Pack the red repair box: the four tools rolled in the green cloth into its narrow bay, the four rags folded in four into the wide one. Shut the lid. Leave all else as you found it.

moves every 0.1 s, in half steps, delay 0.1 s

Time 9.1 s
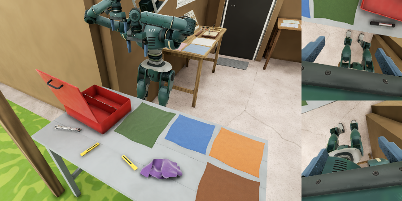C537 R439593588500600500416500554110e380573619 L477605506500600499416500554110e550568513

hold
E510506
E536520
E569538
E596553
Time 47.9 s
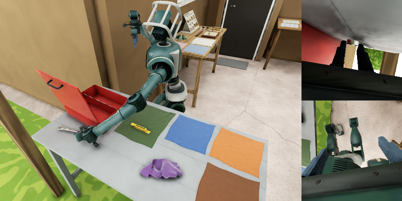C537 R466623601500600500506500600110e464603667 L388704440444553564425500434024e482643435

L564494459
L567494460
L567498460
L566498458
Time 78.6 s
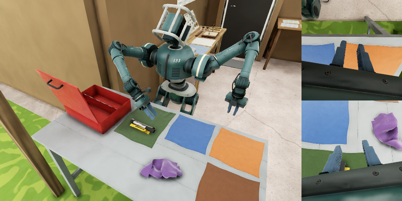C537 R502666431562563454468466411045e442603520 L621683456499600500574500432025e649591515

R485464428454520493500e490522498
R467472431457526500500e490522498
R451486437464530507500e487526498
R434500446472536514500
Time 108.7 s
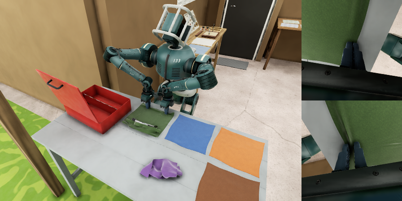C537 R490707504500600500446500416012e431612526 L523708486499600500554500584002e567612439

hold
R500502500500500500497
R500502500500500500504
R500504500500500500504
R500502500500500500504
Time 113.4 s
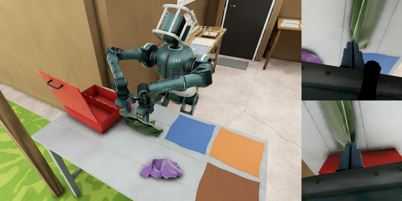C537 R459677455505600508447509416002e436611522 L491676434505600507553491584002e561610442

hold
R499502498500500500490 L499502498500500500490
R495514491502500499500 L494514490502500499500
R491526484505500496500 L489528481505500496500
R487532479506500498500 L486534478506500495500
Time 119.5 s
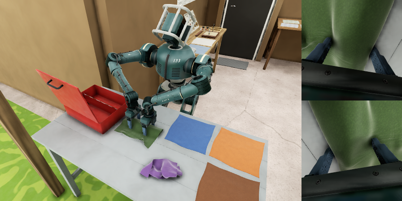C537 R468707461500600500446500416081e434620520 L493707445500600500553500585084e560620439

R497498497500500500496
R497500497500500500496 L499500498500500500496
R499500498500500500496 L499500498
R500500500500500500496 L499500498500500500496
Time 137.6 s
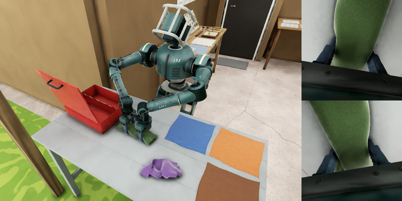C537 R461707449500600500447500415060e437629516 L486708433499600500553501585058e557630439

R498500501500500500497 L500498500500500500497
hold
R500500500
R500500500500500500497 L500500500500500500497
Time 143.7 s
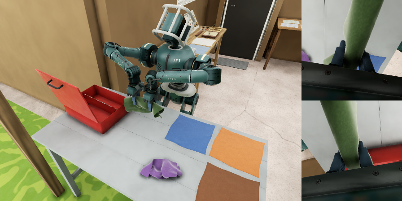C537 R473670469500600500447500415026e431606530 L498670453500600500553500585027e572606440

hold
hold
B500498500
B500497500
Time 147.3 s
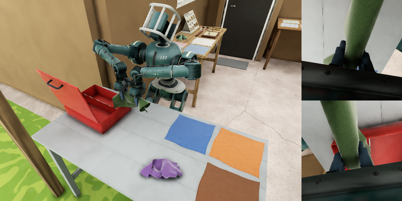C537 R452670483500600500447500415026e410606544 L477670467500600500553500585026e551607454

R500486500 L500486500
R500474500 L500472500
R500468500 L500466500
R500468500 L500468500
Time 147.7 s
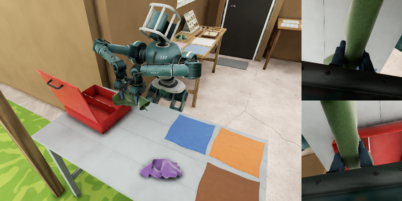C537 R452666483500600500447500415026e410604544 L477666467500600500553500585026e551605454

R500468500 L500468500500502500500
R500470500501502502500 L500470500
R500482500 L500482500
hold
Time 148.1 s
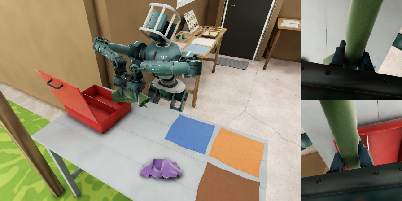C537 R452660483500600501446500416026e411602545 L477660467500600500554500584026e551603455

hold
hold
L501498502
hold
hold
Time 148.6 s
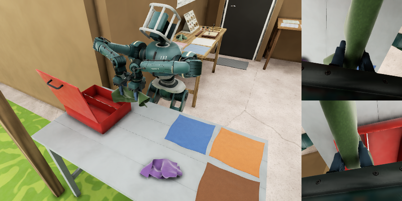C537 R452660483500600501446500416026e411602545 L477660467500600500554500584026e551603455

hold
R500498500 B500499500
B500494500
B500486500
B500477500
B500472500
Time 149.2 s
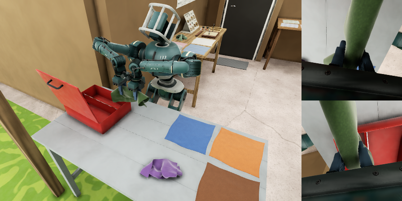C537 R449660485500600501446500416026e407602548 L474660469500600500554500584026e547603458

B500470500
B500471500
L500500500 B500474500
B500479500
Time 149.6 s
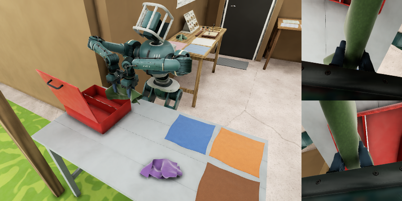C537 R438660492500600501446500416026e396602554 L463660476500600500554500584026e536603465

B500487500
hold
hold
hold
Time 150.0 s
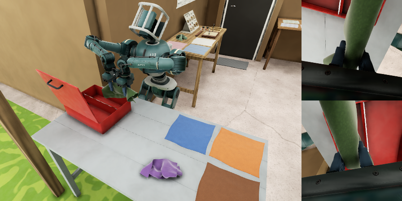C537 R434660494500600500446500416026e393602556 L459660478500600500554500584026e534603467

hold
hold
hold
hold
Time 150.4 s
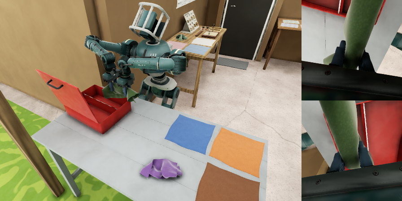C537 R435660494500600501446500416026e394602556 L460660478500600500554500584026e534603467

R479500518 L479500518
R458500537 L458500537
R447502546 L446500544
R450502543 L447500543
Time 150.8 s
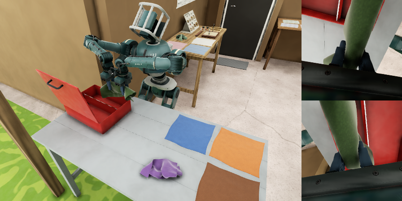C537 R427660500500600500446500416026e388603563 L452660484500600500554500584026e526603469

R452500542e471504555 L452502542e445494522
R450500543e473502555 L450500543e446492526
R450500543e475508556 L449500542e444496527
R449500542e475512556 L449500542e446502529
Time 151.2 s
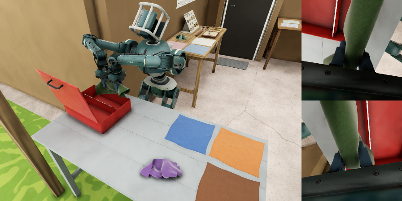C537 R417661509500600500446500416026e382605575 L442661493500600500554500584026e514602474

R449500542e478512557 L449502542e447502530
R450500543e480514557 L450502543
R451502545500500500500e483516557 L450502543
R452504542e485516556 L450502540
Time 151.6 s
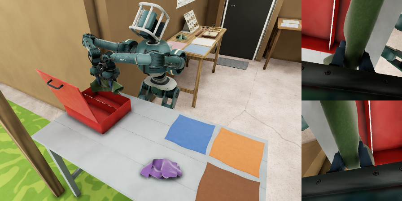C537 R406661519500600500446500416026e378608588 L431661502500600500554500584026e502603481

R458512537 L456512535
R465524533 L464524531
R476534521 L476534521
R488540510 L488540510
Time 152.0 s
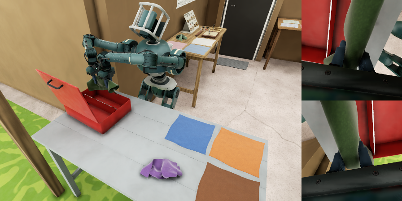C537 R398666526500600500446500416026e375613597 L423666509500600499554500584026e494606486

R498542504 L497542503
R501542502 L500544500
R501542502 L500542500
R501544502 L500542500e496516498
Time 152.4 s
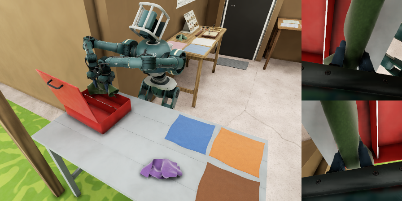C537 R398675526500600500446500416026e374616597 L422675509500600500554501584026e493611485

R501544502e499510498 L501542502e494514500
R501542502e499508498 L501542502e495518497
R501542502e497510497 L501542502e493520498
R501542502 L500542500e492520499
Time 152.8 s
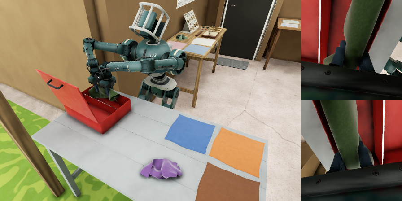C537 R398685526500600500446500416026e374619596 L422685510500600500554501584026e492614485

R501542502 L500542500e496518498
R500538500 L500538500500498500500
R501524502 L500524500
L500508500
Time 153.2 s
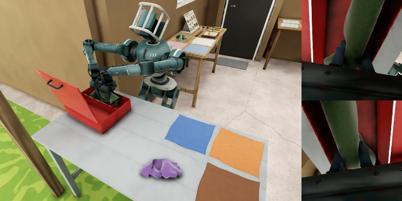C537 R398693527500600500446500416026e373622595 L422693510500600500554500584026e490618485

R501500502
hold
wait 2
R502506493 L502506493
R507514486 L505514485
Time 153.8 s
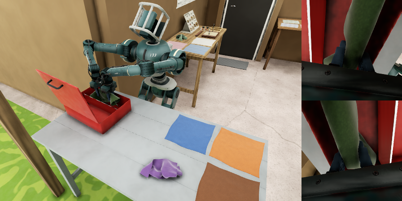C537 R398693527500600500446500416026e373622595 L423693510500600500554500584026e491619484

R508518482 L508518482
R508516482 L508516482
R507516483 L507516483
R508518482 L508516482
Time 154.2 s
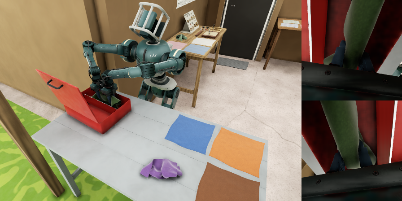C537 R400697523500600500446500416026e373623590 L424697506500600500554500584026e492621482

R508518482 L508516482
R508518482 L507518483
R507516483 L507518483
R508516485 L507516483
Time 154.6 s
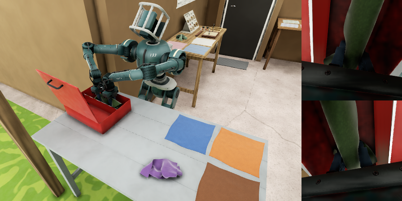C537 R401701519500600500446500416026e374624585 L426701503500600500554500584026e494623480

R510518484 L507516483
R508516485 L507516483500500500497
R505512490
hold
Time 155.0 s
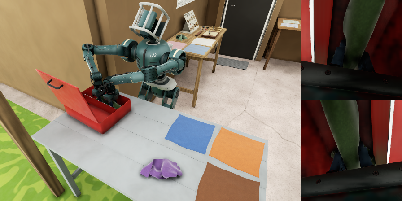C537 R403703516500600500446500416026e375625581 L428704499500600500554500584026e495625478

hold
hold
hold
R500510500500500500490 L500500500500500500490
R500508500500500500507 L500502500500500500507
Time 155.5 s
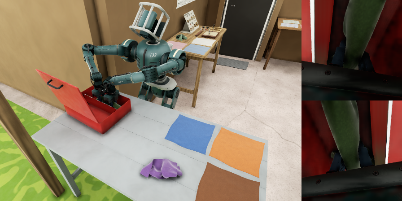C537 R403703516500600501446500416026e375625581 L428704499500600500554500584026e495625478

R500506500 L499500498
R501504502500500500520 L500500500500500500519
R500502503
R500500503500500500525 L500498500500500500524
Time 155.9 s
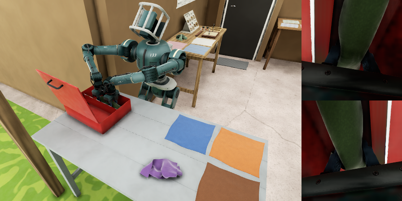C537 R403703516500600501446501416049e375625581 L428704499500600500554500584049e496625478

R498496501
R500492500 L500496500
R499476498 L500480500e500482503
R499460498 L500462500
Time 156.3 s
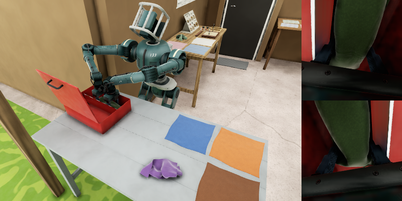C537 R403701516500600501446501416066e375625581 L428702499500600500554500584066e496623478

R499450498e502472509 L501454502
R499450498 L500454500
R499452498 L502454499
R497454503 L506454495
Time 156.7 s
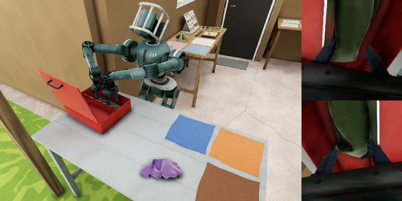C537 R403691516500600500446500416066e375620583 L428692499500600500554500584066e497618478

R490450506 L519446486
R482444507 L533440477e537462484
R477442510 L542438472e547460481
R477448510 L543444470e548464482
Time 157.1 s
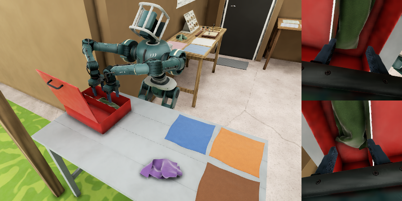C537 R400679517500600500446500416066e375616587 L434680495499600500554501584066e505610475

R484470506 L527466479
R494490502
hold
hold
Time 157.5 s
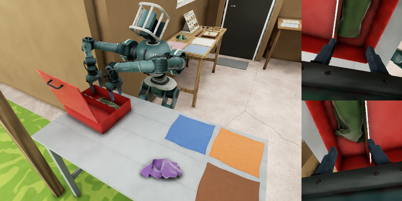C537 R398675518500600500446500416066e375615589 L437675492500600500554500584066e509608474

hold
hold
L500500500
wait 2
B500501500
B500503500
B500506500
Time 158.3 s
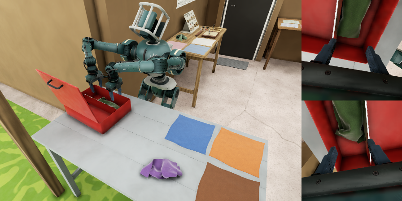C537 R398675518500600500446500416066e376615589 L438675492500600500554500584066e509608473

R503500500 B500509500
B499512500
B499514500
R500500500 B499517500
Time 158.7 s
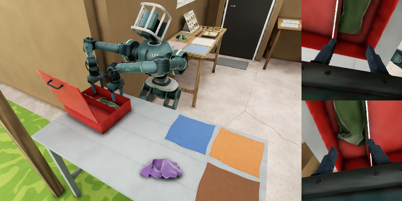C537 R402675516500600500446500416066e380615586 L442675490500600500554500584066e514608471

B500520500
B500523500
B499525500
B499527500
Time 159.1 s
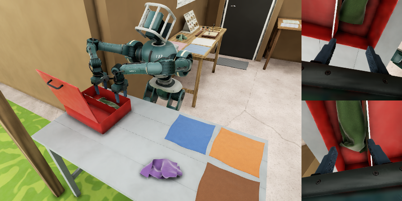C537 R410675510500600500446500416066e388615581 L450675484500600500554500584066e522608466

B499529500
B499532500
B499533500
B499535500
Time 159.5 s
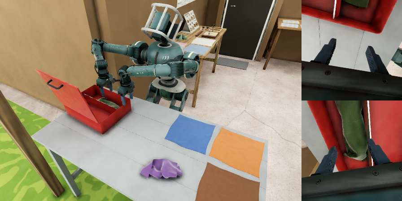C537 R422675504500600500446500416066e399615574 L461675478500600500554500584066e533608459

B499536499
B498538499
B498539500
B499539500
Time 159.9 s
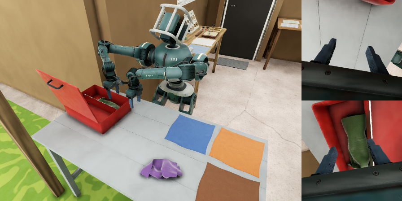C537 R436675496500600500446500416066e413615566 L475675469500600500554500584066e547608451

B499539500
B499540500
B498541500
B498540500
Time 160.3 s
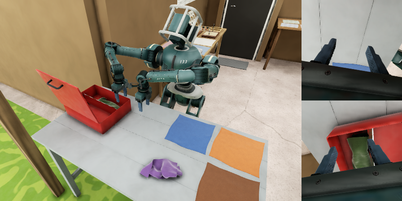C537 R451675487500600500446500416066e428615557 L490675460500600500554500584066e562608442

B499539500
B499539500
B499539500
B499537500
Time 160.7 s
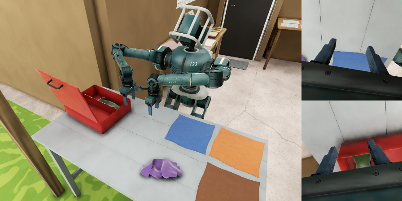C537 R465675478500600500446500416066e442615549 L505675452500600500554500584066e576608433

R500500500 B499535500
B499534500
B499533500
B499531500
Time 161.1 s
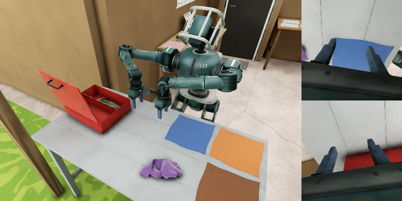C537 R478675470500600500446500416066e455615541 L517675444500600500554500584066e589608425

B499529499
B499527499
B499524500
B499522500
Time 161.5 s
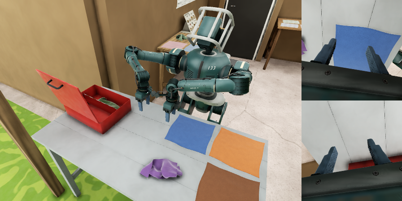C537 R488675464500600500446500416066e465615535 L527675438500600500554500584066e599608419

B499519500
B499517500
B499513500
B500511500
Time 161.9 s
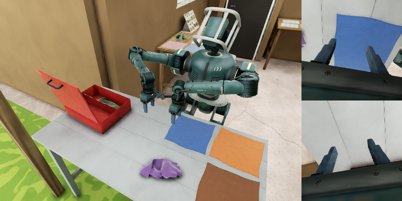C537 R494675460500600501446500416066e472615531 L534675434500600500554500584066e605608415

B500508500
B500505500
hold
hold
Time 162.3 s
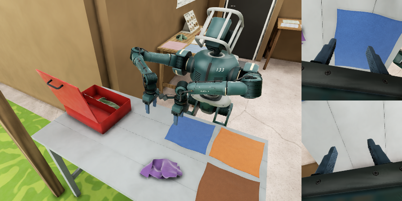C537 R496675459500600500446500416066e474615530 L536675433500600500554500584066e607608414

hold
hold
hold
R541508504500500500493 L539508508500500500493
R583516507500500500486 L580516515500500500487
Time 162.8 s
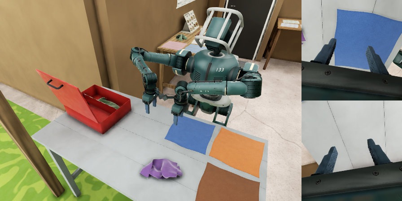C537 R497675459500600500446500416066e474615529 L536675433500600500554500584066e609607413

R603518505 L597518516
R602518507500500500490e513488454 L595518518500500500491e571488478
R600520508e516486449 L594520519e569490482
R600518508500500500493e521488442 L595520518500500497493e568494483
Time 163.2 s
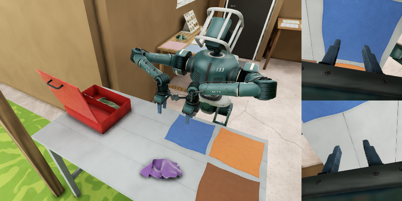C537 R518680461499600500446500416046e476613519 L556679437499600500554501584045e625605408

R600518508e526492435 L595520518e568500486
R600522508499500498495e530492431 L594522519502500499495e570502489
R594528513 L589528523500500500500
R586538523 L583538528
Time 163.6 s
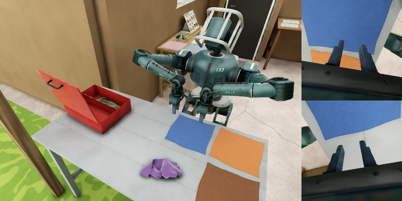C537 R540684463499600500446499416034e483611505 L576684441499600500554500584033e640606405

R567556534 L563556535
R544568541 L543568540
R521546530 L521546530
R506516510
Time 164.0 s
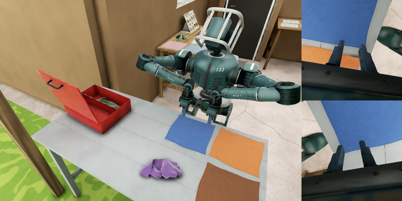C537 R552696470500600500446500416034e487616496 L589696449499600500554500584033e640611403

hold
hold
hold
hold
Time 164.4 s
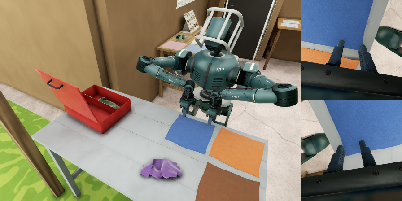C537 R553696470500600500446500416034e487616496 L589696450500600500554500584033e640611403

L499500498
R497498500
hold
hold
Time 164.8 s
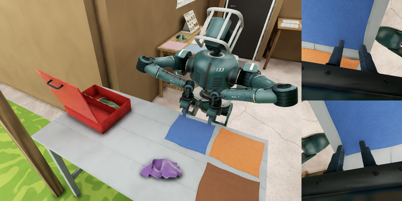C537 R552696470500600500446500416034e487616496 L589696449500600500554500584033e640611403

hold
R501514502 L501514502
R503526503 L503526503
R503530503 L504530505
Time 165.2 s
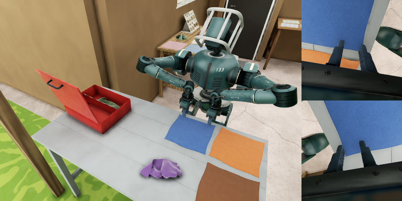C537 R553699471500600500446500416034e487618495 L589699450500600500554500584033e639613403

R503530503e508512488 L502528506
R501528504 L504528507
R503526503 L504528505e487512498
R503520503 L501520502
